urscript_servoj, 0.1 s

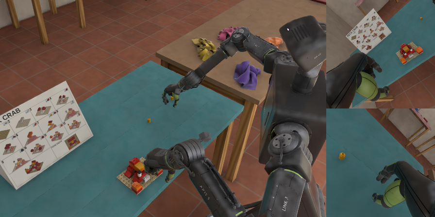R joints 83 58 -123 91 -146 40 -88, 520 -382 61, 0 0 -100, 94 -33 0, 32, tips 15 23 124, 24 70 125, 6 71 125, -10 40 66, -21 39 59. L joints 51 82 -37 127 85 -69 16, 400 288 335, 0 -1 -100, -88 47 0, 25, tips 14 -19 124, 15 -75 125, 6 -43 74, -10 -40 66, -21 -39 60. Torso joints 478. Base. Camera 257 917 1164, 17 -74 -65, -97 -26 4
servoj([1.4430, 1.0123, -2.1411, 1.5822, -2.5448, 0.6927, -1.5420]) # right
rq_move(169) # right
set_thumb([0.015, 0.023, 0.124]) # right
set_index([0.024, 0.070, 0.125]) # right
set_middle([0.006, 0.071, 0.125]) # right
set_ring([-0.010, 0.040, 0.066]) # right
set_little([-0.021, 0.039, 0.059]) # right
servoj([0.8973, 1.4307, -0.6410, 2.2200, 1.4894, -1.2015, 0.2839]) # left
rq_move(188) # left
set_thumb([0.014, -0.019, 0.124]) # left
set_index([0.015, -0.075, 0.125]) # left
set_middle([0.006, -0.043, 0.074]) # left
set_ring([-0.010, -0.040, 0.066]) # left
set_little([-0.021, -0.039, 0.060]) # left
set_torso([0.478])
set_base([0.000, 0.000, 0.0000])

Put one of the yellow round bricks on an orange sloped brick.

servoj([1.4176, 1.0658, -2.1237, 1.4448, -2.4541, 0.5362, -1.7192]) # right
set_thumb([0.015, 0.023, 0.125]) # right
set_index([0.023, 0.070, 0.126]) # right
set_ring([-0.010, 0.041, 0.066]) # right
rq_move(189) # left
set_thumb([0.015, -0.019, 0.124]) # left
set_index([0.015, -0.074, 0.125]) # left
set_middle([0.006, -0.044, 0.074]) # left
set_little([-0.021, -0.039, 0.059]) # left
set_base([0.000, 0.000, -0.0002])
